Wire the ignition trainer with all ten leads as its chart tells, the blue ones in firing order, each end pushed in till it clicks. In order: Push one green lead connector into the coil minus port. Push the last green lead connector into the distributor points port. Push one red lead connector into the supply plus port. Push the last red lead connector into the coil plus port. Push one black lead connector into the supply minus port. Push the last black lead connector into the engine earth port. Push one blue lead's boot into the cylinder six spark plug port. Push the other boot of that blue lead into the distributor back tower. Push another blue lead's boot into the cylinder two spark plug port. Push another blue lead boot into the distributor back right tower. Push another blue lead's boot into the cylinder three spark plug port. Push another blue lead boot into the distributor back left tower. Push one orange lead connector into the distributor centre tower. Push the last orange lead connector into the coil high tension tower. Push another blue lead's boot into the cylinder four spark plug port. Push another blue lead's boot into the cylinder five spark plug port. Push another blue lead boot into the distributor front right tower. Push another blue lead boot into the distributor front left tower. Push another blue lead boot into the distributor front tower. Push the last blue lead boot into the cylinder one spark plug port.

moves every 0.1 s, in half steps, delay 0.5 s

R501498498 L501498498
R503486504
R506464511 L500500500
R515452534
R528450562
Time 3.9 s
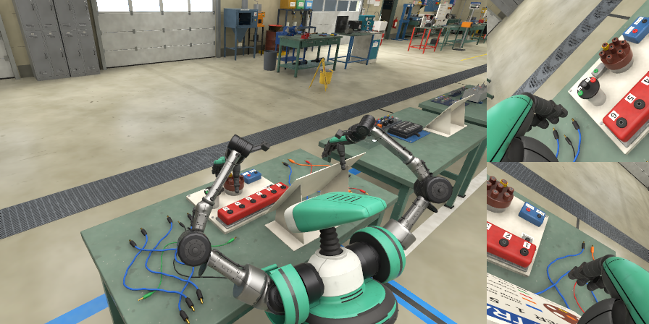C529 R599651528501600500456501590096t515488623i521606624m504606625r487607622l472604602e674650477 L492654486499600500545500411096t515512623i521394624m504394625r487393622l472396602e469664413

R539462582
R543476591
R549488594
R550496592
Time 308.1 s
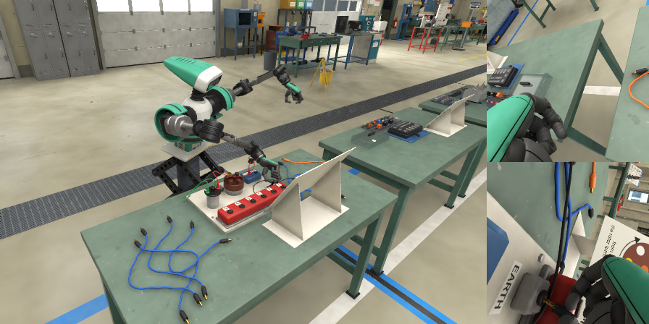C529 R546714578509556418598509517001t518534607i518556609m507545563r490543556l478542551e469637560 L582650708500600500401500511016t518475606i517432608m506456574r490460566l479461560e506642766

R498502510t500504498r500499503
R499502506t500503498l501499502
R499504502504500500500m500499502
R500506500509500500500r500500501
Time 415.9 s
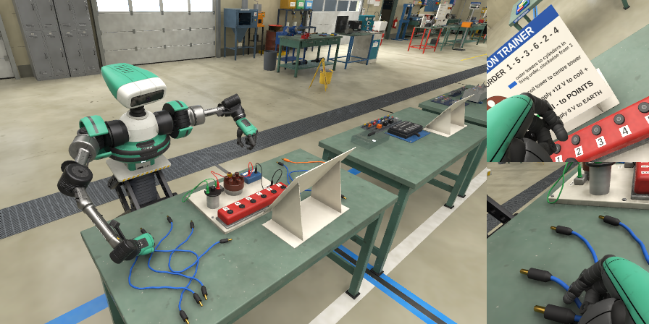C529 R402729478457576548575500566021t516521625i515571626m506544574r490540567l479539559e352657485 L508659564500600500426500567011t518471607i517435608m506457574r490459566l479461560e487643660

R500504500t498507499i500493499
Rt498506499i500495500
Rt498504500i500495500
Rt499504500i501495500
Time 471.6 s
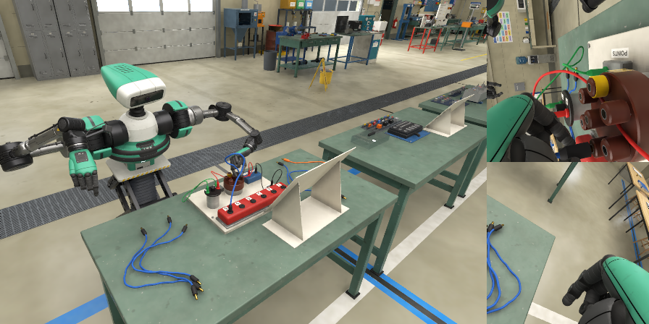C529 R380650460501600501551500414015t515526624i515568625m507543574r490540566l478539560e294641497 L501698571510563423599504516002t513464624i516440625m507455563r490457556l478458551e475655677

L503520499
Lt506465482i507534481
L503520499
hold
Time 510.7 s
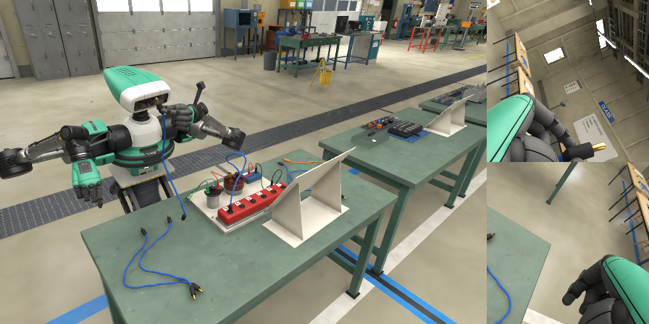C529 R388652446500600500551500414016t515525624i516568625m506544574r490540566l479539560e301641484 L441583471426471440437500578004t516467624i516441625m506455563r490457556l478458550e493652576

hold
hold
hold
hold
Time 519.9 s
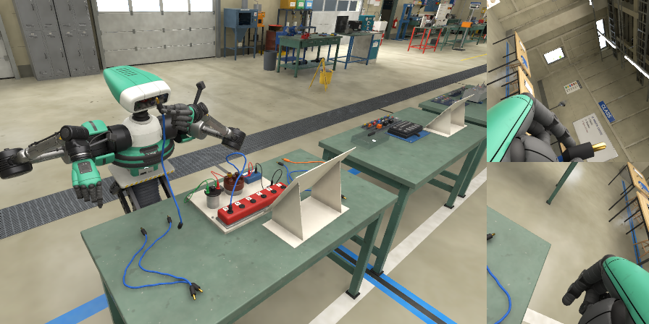C529 R388652446500600500551500414016t515525624i516568625m506544574r490540566l479539560e301641484 L441583471426471440437500578005t516467624i516441625m506455563r490457556l478458550e493652576

hold
hold
hold
hold
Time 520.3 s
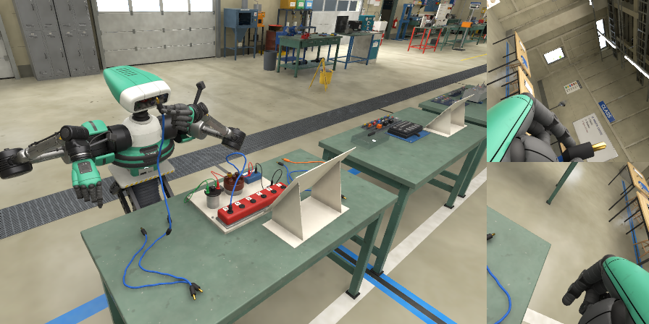C529 R388652446500600500551500414016t515525624i516568625m506544574r490540566l479539560e301641484 L441583471426471440437500578005t516467624i516441625m506455563r490457556l478458550e493652576

L499502502
L496520514
L492544527
L491566542
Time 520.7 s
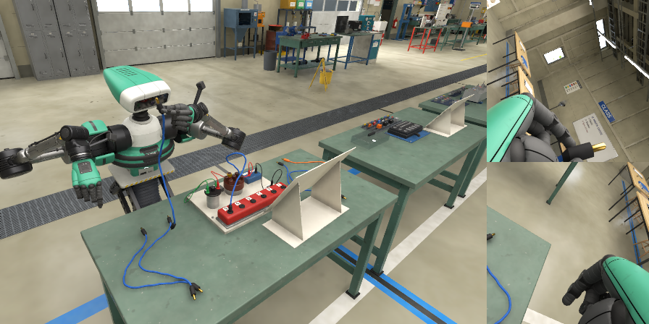C529 R388652446500600500551500414016t515525624i516568625m506544574r490540566l479539560e301641484 L441583471426471440437500578004t516467624i516441625m506455563r490457556l478458550e493652576

L491582556498498499500t502489497i502511496e511572552
L497588563495498497500t502487496i502513495e509576566
L504586566491496496500t502485495i503515494e505578580
L516584569488496492500t502483494i503517493e499576592
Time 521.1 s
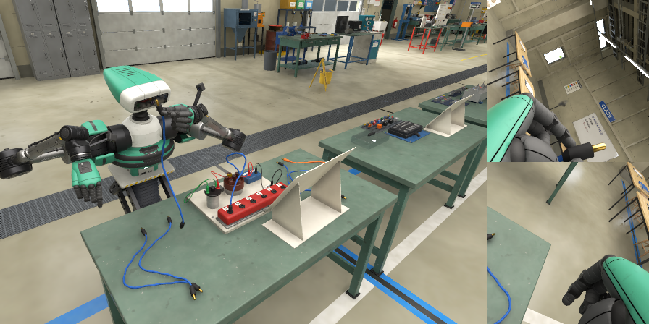C529 R388652446500600500551500414016t515525624i516568625m506544574r490540566l479539560e301641484 L440588474426471440437500578004t516467624i516441625m506455563r490457556l478458550e494657578

L526578572485494489500t502481493i503519493e492574602
L533574571480490486500t503480493i503519492e480572608
L538566569475488482500e466570610
L541560568471486477500i504520492e450572602
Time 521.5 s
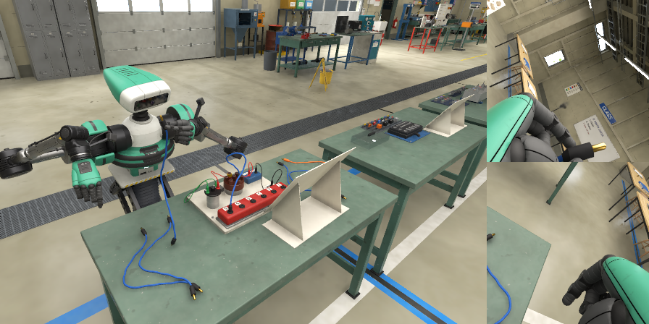C529 R388652446500600500551500414016t515525624i516568625m506544574r490540566l479539560e301641484 L440606487426470439435503576004t516467624i516441625m506455563r490457556l478458550e496673591

L542556566468486474500e433574590
L541554559467484471500
L539550554466484469500
L538546551467484467500
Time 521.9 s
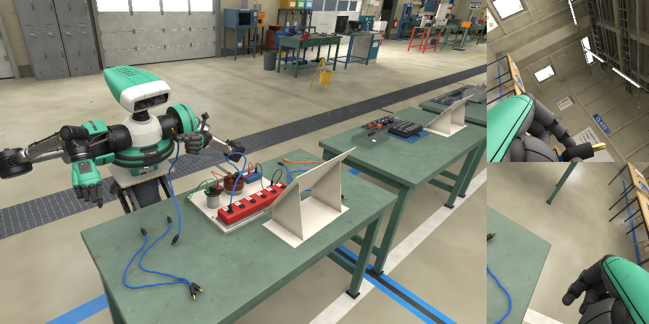C529 R388651446500600500551500414016t515525624i516568625m506544574r490540566l479539560e301641484 L446622502428469438432520570004t516466624i516442625m506455563r490457556l478458550e492688614

L536542550468484465500e425546529
L533540547469484463500e432538517
L530540545470484461500t504480493i499520491e447528510
L530536545470484460500e463520504
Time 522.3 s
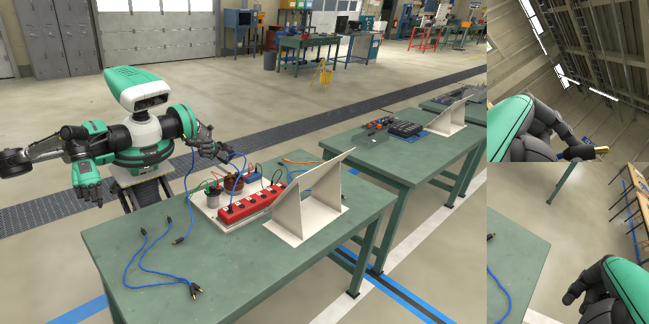C529 R388651446500600500551500414016t515525624i516568625m506544574r490540566l479539560e301641484 L455633515428470438432549555003t516466624i521442625m506455563r490457556l478458550e477702631

L529534542473486459500
L528532540476486458500t504479492i502519492
L528530540477486456500
L526528539480486453500
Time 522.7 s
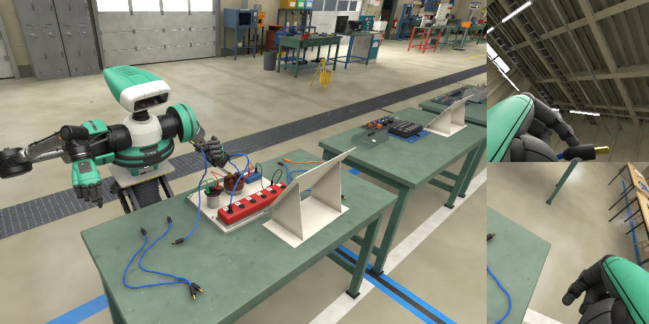C529 R388651446500600500551500414016t515525624i516568625m506544574r490540566l479539560e301641484 L461642525428475435444576533003t516467624i520442625m506455563r490457556l478458550e464709636

L526526539483486452500
L527526537485486453500t500480493
L526526534486488454500
L520522527492490461500
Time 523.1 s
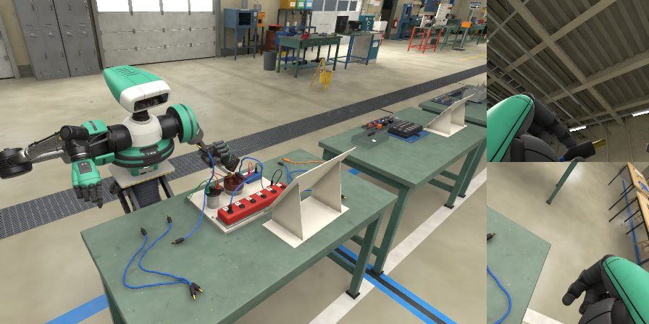C529 R388652446500600500551500414016t515525624i516568625m506544574r490540566l479539560e301641484 L467649534429485431468594513004t519467624i518442625m506455563r490457556l478458550e460711637

L513514519494492471500e507494503
L506506511497496483500e503498499
Lt499483494i500516493
Lt498489497i499510497
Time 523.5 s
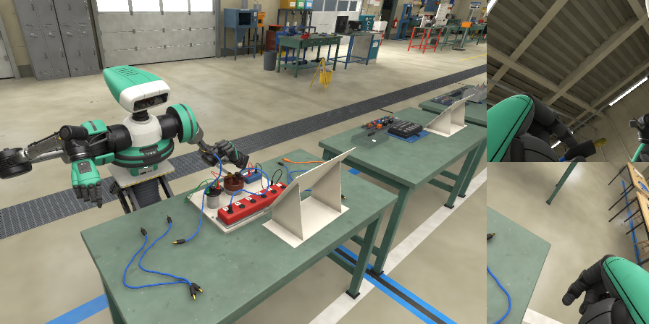C529 R388651446500600500551500414016t515525624i516568625m506544574r490540566l479539560e301641484 L472655541434501425501600500004t519467624i518442625m506455563r490457556l478458550e462709639

Lt499491497i500508497
L500500500t498491497
hold
L501502503500500496500
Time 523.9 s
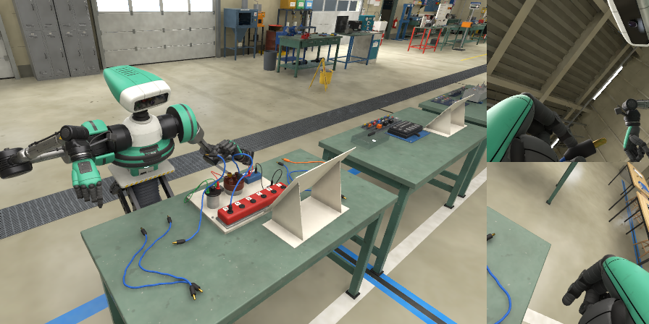C529 R388651446500600500551500414016t515525624i516568625m506544574r490540566l479539560e301641484 L474657544438508422515599498004t519467624i518442625m506455563r490457556l478458550e463708640

L504504506500498491500
L505504509499496488500
L505504509497496488500
L505504509497496488500
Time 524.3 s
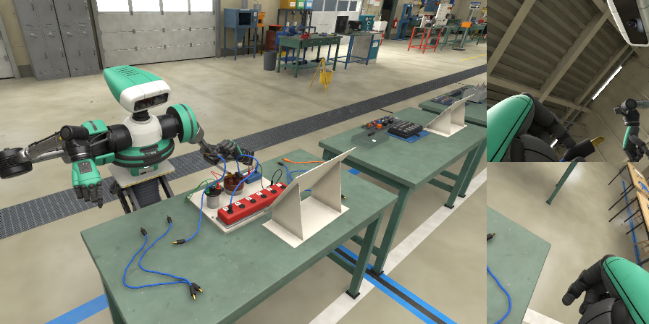C529 R388652446500600500551500414016t515525624i516568625m506544574r490540566l479539560e301641484 L474657544437508422515599498005t518467624i516441625m506455563r490457556l478458550e463708640

L503506508499498488500
L503506508501498489500
L505504509499496488500t497491497
L505504509499496488500
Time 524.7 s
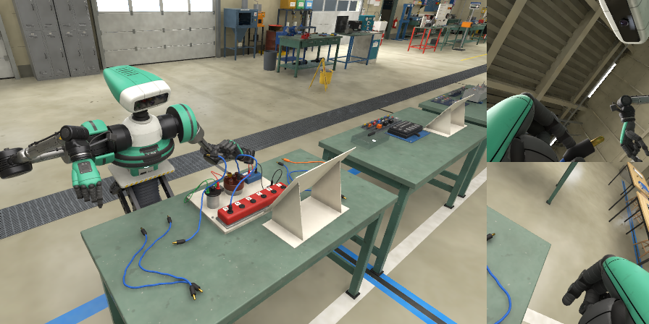C529 R388652446500600500551500414016t515525624i516568625m506544574r490540566l479539560e301641484 L475659545440512421523597497005t518467624i516441625m506455563r490457556l478458550e464707640

L505504509500496487500
L505504509500496487500
L503506508500498487500
L503506508501498489500
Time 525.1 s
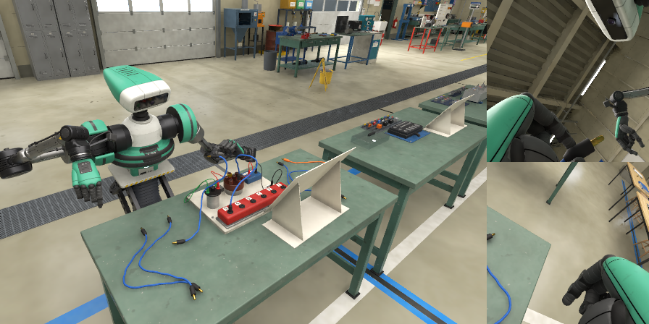C529 R388652446500600500551500414016t515525624i516568625m506544574r490540566l479539560e301641484 L476660547443516419531595497005t518467624i516441625m506455563r490457556l478458550e465706642

L506504507501496489500
L505504509501496487500
L503506508501496487500
L504504506501496489500
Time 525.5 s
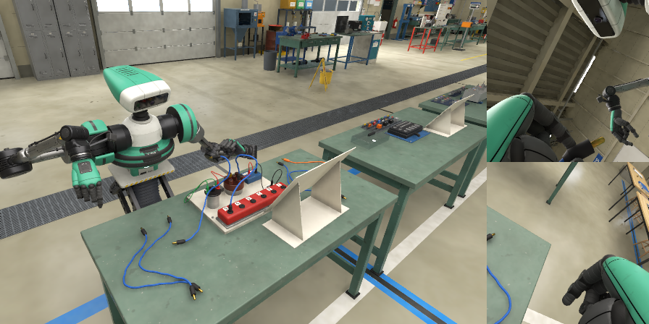C529 R388652446500600500551500414016t515525624i516568625m506544574r490540566l479539560e301641484 L477662549447521418540592497005t516468624i516441625m506455563r490457556l478458550e465705643

hold
L499500502
hold
hold
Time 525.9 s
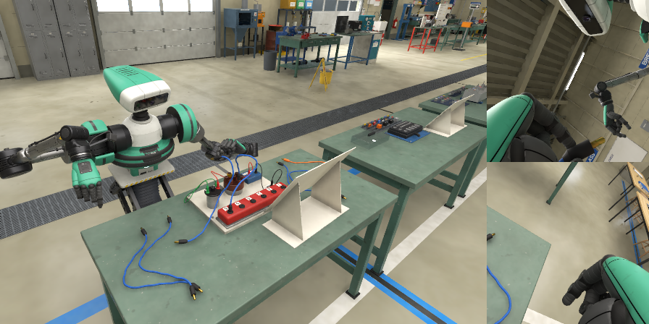C529 R388652446500600500551500414016t515525624i516568625m506544574r490540566l479539560e301641484 L478663550450525417547588499005t516468624i516441625m506455563r490457556l478458550e466704644

hold
L504504506501498489500
L508510515502494477500
L511516523504488464500t499489497i501510497
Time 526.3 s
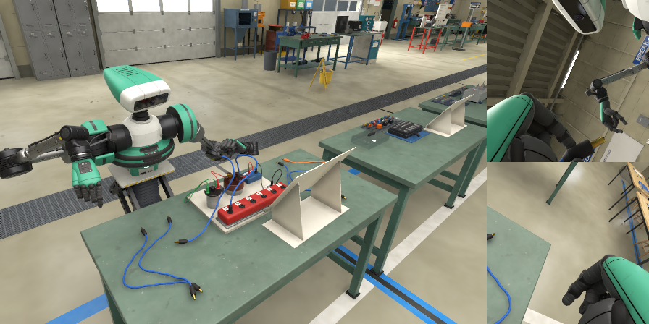C529 R388652446500600500551500414016t515525624i516568625m506544574r490540566l479539560e301641484 L479663551452527416550587500005t516468624i516441625m506455563r490457556l478458550e466704645

L513520528505486456500
L514522531509484453500t499487496i502512496
L514524531511484452500t500485496i503514495
L513526528516484452500t500483495i503516494e488490525
L511526527518484453500t500482494i503518493
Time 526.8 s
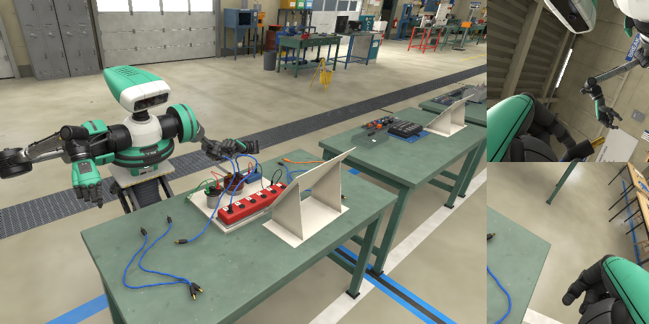C529 R388652446500600500551500414016t515525624i516568625m506544574r490540566l479539560e301641484 L480665553458533415559581502005t516468624i516441625m506455563r490457556l478458550e466702648

L512528526519482456500t501480492i503520491
L512530526519482456500
L510532525521482455500
L509538522521482459500i501519492
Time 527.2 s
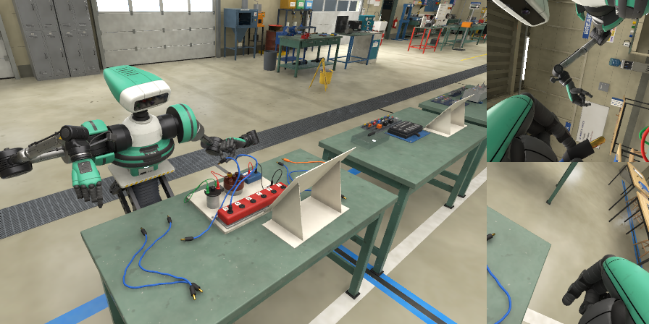C529 R388652446500600500551500414016t515525624i516568625m506544574r490540566l479539560e301641484 L484671559483549414582555515004t516467624i516441625m506455563r490457556l478458550e464699654

L510546520518486471500
L511552519512492484500t504482494i501517493
L507548512506496492500t505479493i503518492
L504536506t505482494i503515494
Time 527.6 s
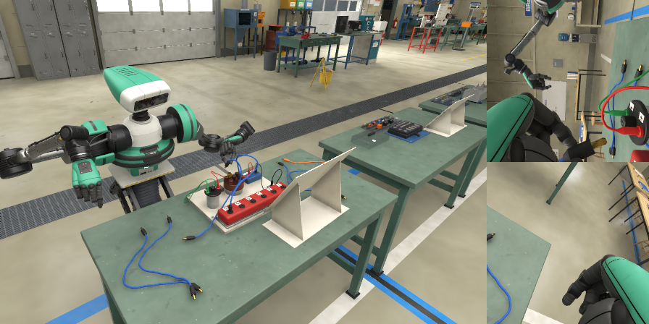C529 R388651446500600500551500414016t515525624i516568625m506544574r490540566l479539560e301641484 L488678565513560421592522532004t515467624i519442625m506455563r490457556l478458550e459698659

L501518503500500500500t504484495i501514495
Lt504486496i501511496
Lt503491498i500507498
hold
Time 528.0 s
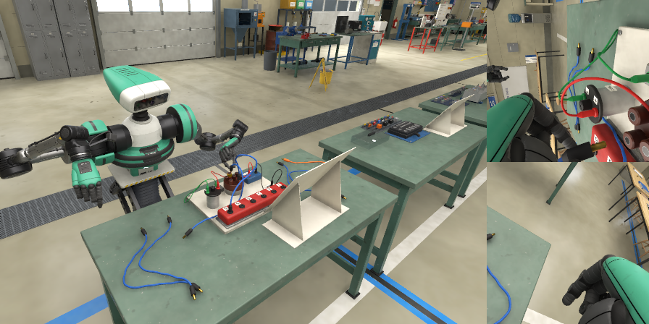C529 R388652446500600500551500414016t515525624i516568625m506544574r490540566l479539560e301641484 L491688569531564430591501541004t514467624i517442625m506455563r490457556l478458550e451698662

Lt501490497
Li501508497
hold
hold
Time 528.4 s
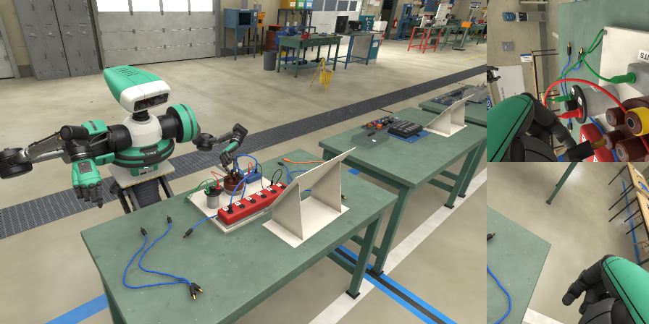C529 R388652446500600500551500414016t515525624i516568625m506544574r490540566l479539560e301641484 L491692570531564430591500541004t516467624i516442625m506455563r490457556l478458550e449699662

hold
hold
hold
hold
